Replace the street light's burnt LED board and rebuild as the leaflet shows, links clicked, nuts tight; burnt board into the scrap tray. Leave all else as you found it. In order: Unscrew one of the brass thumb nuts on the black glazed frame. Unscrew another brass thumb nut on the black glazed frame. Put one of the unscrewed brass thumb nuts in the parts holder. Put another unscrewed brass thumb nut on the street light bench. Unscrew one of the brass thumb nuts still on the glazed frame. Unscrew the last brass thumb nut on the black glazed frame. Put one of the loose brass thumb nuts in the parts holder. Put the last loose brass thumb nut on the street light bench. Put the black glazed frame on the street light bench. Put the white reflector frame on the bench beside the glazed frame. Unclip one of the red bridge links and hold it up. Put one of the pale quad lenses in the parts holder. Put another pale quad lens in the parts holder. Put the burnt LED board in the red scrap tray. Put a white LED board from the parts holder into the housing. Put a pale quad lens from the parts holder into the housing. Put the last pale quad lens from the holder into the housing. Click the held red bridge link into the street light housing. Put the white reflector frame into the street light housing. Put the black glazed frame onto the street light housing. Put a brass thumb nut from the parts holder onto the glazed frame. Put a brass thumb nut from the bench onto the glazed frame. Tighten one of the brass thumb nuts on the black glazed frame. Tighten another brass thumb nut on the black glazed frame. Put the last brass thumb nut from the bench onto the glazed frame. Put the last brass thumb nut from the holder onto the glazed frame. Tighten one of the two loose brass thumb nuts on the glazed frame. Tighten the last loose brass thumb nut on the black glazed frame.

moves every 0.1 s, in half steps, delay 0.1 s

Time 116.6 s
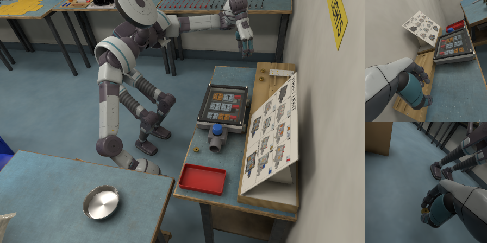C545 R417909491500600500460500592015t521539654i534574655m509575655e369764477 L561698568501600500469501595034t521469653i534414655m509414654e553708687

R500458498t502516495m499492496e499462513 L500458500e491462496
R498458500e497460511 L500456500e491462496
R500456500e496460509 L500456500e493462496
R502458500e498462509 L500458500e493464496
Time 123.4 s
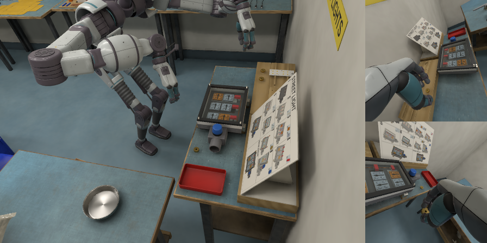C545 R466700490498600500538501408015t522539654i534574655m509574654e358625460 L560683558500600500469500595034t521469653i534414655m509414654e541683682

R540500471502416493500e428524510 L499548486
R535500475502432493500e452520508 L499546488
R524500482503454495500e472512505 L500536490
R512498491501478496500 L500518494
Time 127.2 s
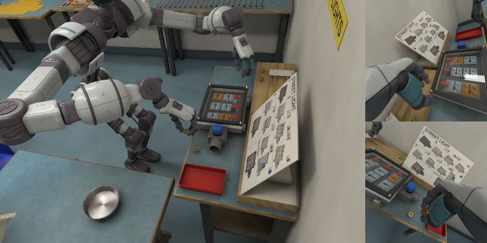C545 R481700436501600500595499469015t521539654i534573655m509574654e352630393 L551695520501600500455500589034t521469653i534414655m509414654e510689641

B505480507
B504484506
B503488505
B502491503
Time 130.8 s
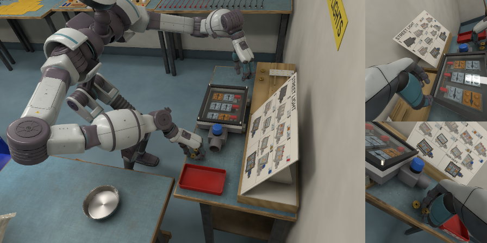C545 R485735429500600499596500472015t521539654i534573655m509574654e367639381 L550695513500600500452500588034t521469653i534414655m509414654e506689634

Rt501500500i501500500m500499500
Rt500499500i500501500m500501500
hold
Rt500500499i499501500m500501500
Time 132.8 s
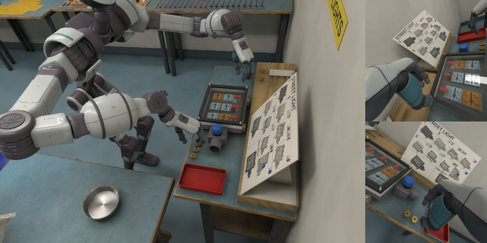C545 R485710429500600499596500472035t521530653i533585655m509586654e360632381 L550696513500600500452500588034t521469653i534414655m509414654e506689634

R500484500
hold
hold
R500500500
hold
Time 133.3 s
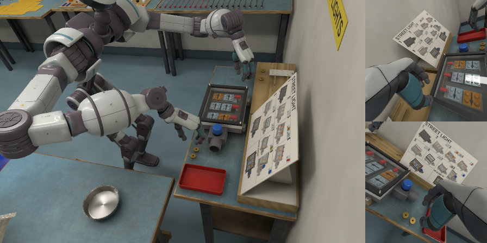C545 R485706429500600500596499472035t521530653i533585655m509586654e359630381 L550695513500600500452500588034t521469653i534414655m509414654e506689634

hold
R500498500
hold
R500498500
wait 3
Le504474516
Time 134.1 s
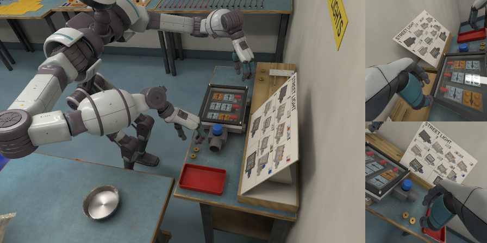C545 R485706429500600499596499472035t521530653i533585655m509586654e359630381 L550695513500600500452500588034t521469653i534414655m509414654e506689634

Le509450527
Le510438533
L500500500e510440531
Le509440527
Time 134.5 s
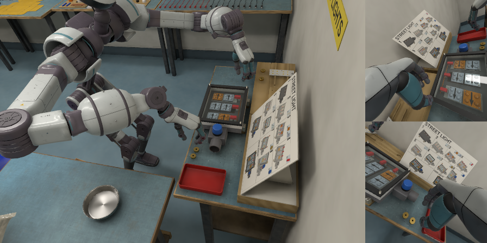C545 R485706429500600500596500472035t521530653i533585655m509586654e359630381 L550696513500600500453500588034t521469653i534414655m509414654e508681638

L500498500e508442523
Le506440523
Le505442519
Le503444520
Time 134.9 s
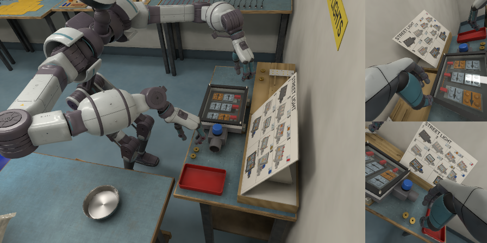C545 R485706429500600499596500472035t521530653i533585655m509586654e359630381 L550696513501600501453500588034t521469653i534414655m509414654e509668643

Le503446514
Le503446512
Le502444510
Le500444510
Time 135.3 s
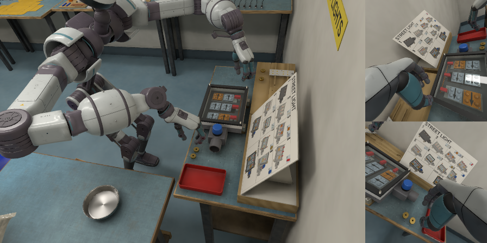C545 R485706429500600499596500472035t521530653i533585655m509586654e359630381 L550696513500600500453500588034t521469653i534414655m509414654e510656646

L502498500e500446508
Le500446506
Le499446504
Le499446502
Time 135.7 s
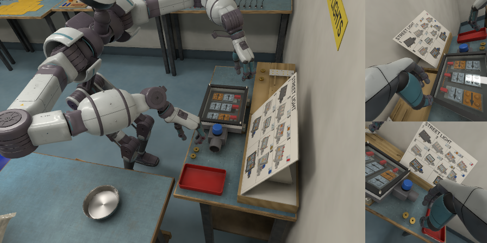C545 R485706429500600499596500472035t521530653i533585655m509586654e359630381 L550696513500600500453500588034t521469653i534414655m509414654e510645647

Le498446500
Le498444499
L500498498e499444496
Le496446493
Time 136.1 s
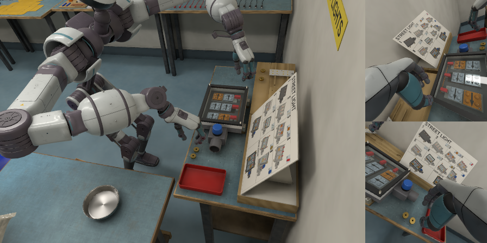C545 R485706429500600499596499472035t521530653i533585655m509586654e359630381 L550695513500600500453500588034t521469653i534414655m509414654e510633647

Le497456495
hold
hold
hold
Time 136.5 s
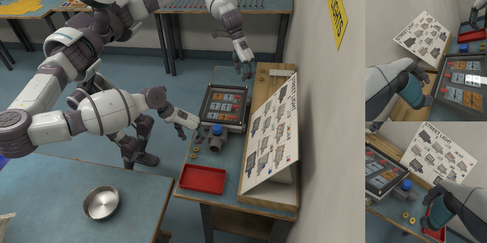C545 R485706429500600500596499472035t521530653i533585655m509586654e359630381 L550695513500600500453500588034t521469653i534414655m509414654e510625646

hold
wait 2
Lt500505501i499494502m500505497
Lt500518503i496479503m499520484
Lt500533501i492466501m499528463
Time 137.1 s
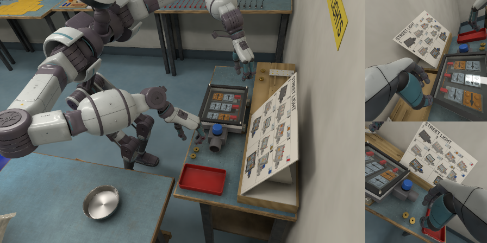C545 R485706429500600500596499472035t521530653i533585655m509586654e359630381 L550695513500600500453500588035t521470653i534413655m509415654e510625646

Lt500538498i493465497m500524451
Lt500528496i492476495m501512457
Li494489496m501504479
Lm500502492
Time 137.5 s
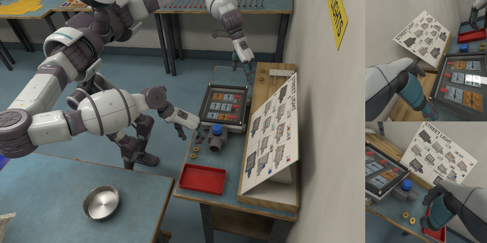C545 R485706429500600499596499472035t521530653i533585655m509586654e359630381 L550695513500600500453500588073t521505654i527378655m508445610e510625646

Lm500500496
hold
Rt500499500i500503500m500499500
Rt500490502i498514502m499491495
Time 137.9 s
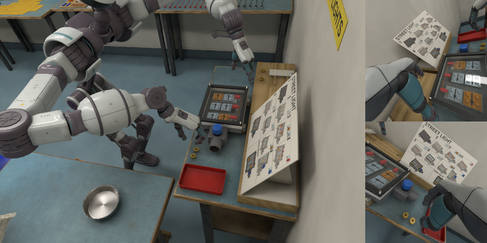C545 R485706429500600499596499472035t521530653i533585655m509586654e359630381 L550695513500600500453500588084t521513652i521371653m508446594e510625646

Rt500474502i496529502m498474473
Rt500463500i494537499m499473455
Rt501465497i491531496m500482451
hold
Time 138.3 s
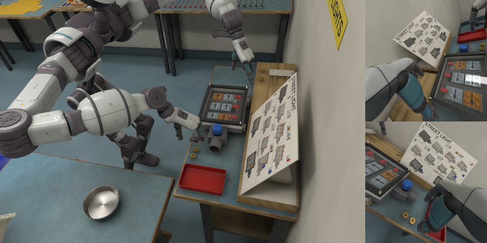C545 R485706429500600499596499472059t521508656i530613657m507561629e359630381 L550695513500600500453500588085t521513652i521371653m508446593e510625646

Ri494506498m501497487
Rt500497499m500498492
hold
R500500502t499505501i499494501m500500496 Lt500494501i500507502
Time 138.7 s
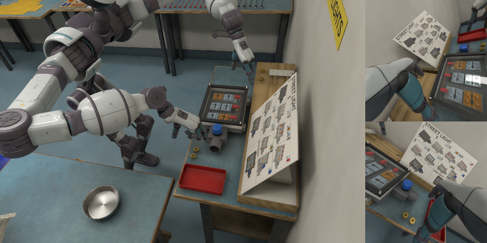C545 R485706429500600499596499472085t522486652i522629653m508554597e359630381 L550695513500600500453500588085t521513652i521371653m508446593e510625646

R502490510500508500500t499509502i500490502 L502506501500500498500t500491501i500511502
R505478519500516500500t500511501i500487501 L506514500t500488501i500514502
R514476540500526498500t500511501i500488501 L508520500498498499500t500489500i500512500
R521484559500536498500t500511500i500489500 L508520500t500489500i500511500e501504498
